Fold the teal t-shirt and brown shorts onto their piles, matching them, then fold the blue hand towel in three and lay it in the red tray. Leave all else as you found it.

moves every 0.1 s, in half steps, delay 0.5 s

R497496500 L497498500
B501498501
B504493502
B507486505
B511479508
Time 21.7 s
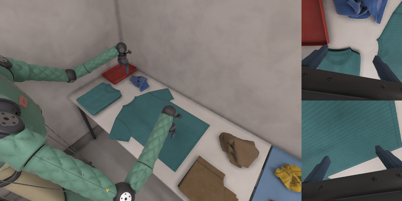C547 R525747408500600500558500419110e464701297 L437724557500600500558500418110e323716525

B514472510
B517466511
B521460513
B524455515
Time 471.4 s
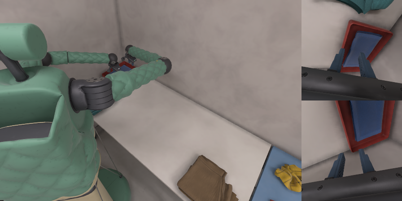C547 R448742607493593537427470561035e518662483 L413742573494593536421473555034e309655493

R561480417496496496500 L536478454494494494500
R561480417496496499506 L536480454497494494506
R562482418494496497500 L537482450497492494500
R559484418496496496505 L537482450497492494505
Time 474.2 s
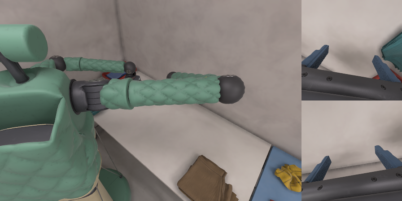C547 R535731481498598520415488551108e572609370 L465725497509599512404505528107e333663490

hold
hold
hold
hold
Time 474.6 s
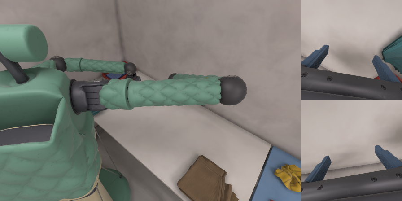C547 R537731478498598520414488550108e572607366 L466726495509599511404506527107e334664490

hold
hold
hold
hold
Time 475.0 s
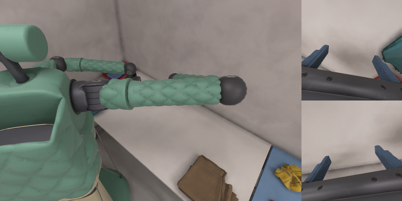C547 R537731477498598520414488550108e572607366 L466726495509599511404506527107e334664490

hold
hold
hold
hold
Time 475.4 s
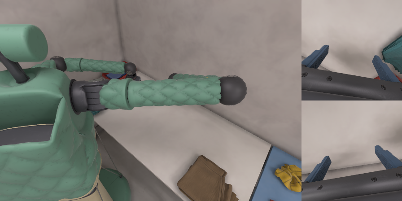C547 R537731478498598520414488550108e572607366 L466726495509599511404506527107e334664490

hold
hold
hold
hold
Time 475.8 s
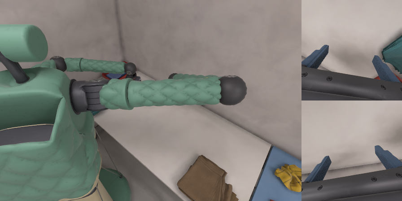C547 R537731478498598520414488550108e572607366 L466726495509599511404506527107e334664490

done
